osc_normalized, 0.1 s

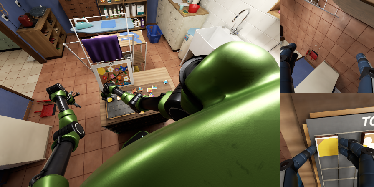R 622 -30 48, -1 -2 -100, -39 -92 2, 50, tips 0 -33 145, 12 34 147, -12 34 147. L 727 221 181, 48 0 -88, -88 0 -48, 126, tips 0 75 145, 12 -74 147, -12 -74 147. Base. Head -37 61. Camera 88 -38 955, 38 -29 -88, -60 -80 0

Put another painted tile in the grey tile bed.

[-0.020, -0.056, 0.039, 0.000, 0.003, -0.042, -0.03, 0.000, -0.013, 0.000, 0.000, 0.013, 0.000, 0.000, 0.007, 0.000, 0.000, 0.000, 0.000, 0.000, 0.000, 0.000, -1.00, 0.000, 0.000, 0.000, 0.000, 0.000, 0.000, 0.000, 0.000, 0.000, 0.000, 0.000, 0.000, 0.000, 0.000]
